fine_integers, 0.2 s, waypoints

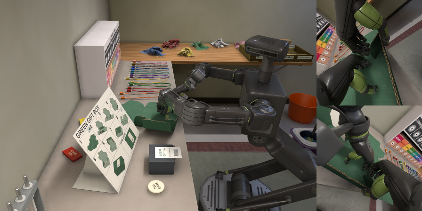R 451 -59 70, 0 -1 -100, 100 -3 0, 46, tips 15 14 124, 21 77 125, 4 73 126, -13 71 122, -28 73 110. L 505 -6 17, 1 0 -100, -28 96 0, 68, tips 15 -6 124, 21 -89 125, 4 -89 125, -13 -89 121, -27 -91 108. Base. Camera 295 1264 804, 17 -86 -49, -98 -21 2
45052,-5907,6991,22461,21821,-147,4619,1467,1385,12422,2080,7710,12544,410,7298,12554,-1270,7094,12197,-2766,7307,10976,50533,-622,1692,-4408,31013,-27,6756,1474,-620,12429,2113,-8854,12539,423,-8899,12475,-1252,-8939,12146,-2736,-9116,10823,0,0,0

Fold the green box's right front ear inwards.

45450,-5992,8112,22472,21820,-169,6880,1554,111,12411,2078,8642,12578,410,8498,12554,-1263,8460,12169,-2766,8607,10876,50362,-342,415,-4410,31079,182,6906,1545,-589,12415,2099,-8823,12604,421,-8942,12501,-1248,-8960,12146,-2733,-9122,10820,-1,-3,0
